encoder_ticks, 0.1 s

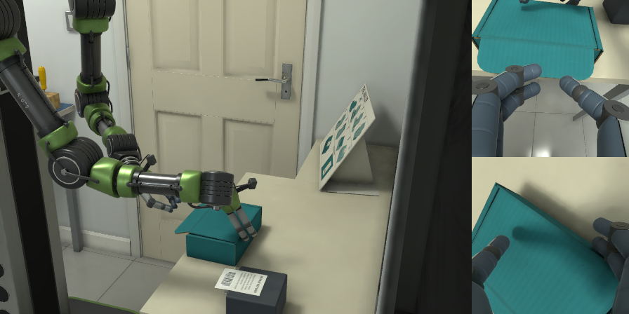R joints -5 24 68 63 -97 57, 620 -8 861, 24 49 -84, 57 -77 -29, 93, tips 0 -55 146, 12 54 147, -12 55 147. L joints -45 -26 116 6 -23 106, 416 -9 874, 85 -4 -53, -5 -100 1, 20, tips 0 19 145, 12 -18 147, -12 -18 147. Torso joints 645. Base. Camera 968 -1191 1563, -27 88 -39, 95 30 1
1987,2318,2818,2760,948,2692,93,0,-55,146,12,54,147,-12,55,147,1535,1752,3362,2113,1783,3253,20,0,19,145,12,-18,147,-12,-18,147,645,0,0,2048

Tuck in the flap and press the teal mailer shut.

1987,2315,2822,2758,953,2706,93,0,-56,145,12,54,147,-12,54,147,1519,1786,3299,2078,1813,3291,20,0,19,146,12,-18,147,-12,-18,147,645,0,0,2048
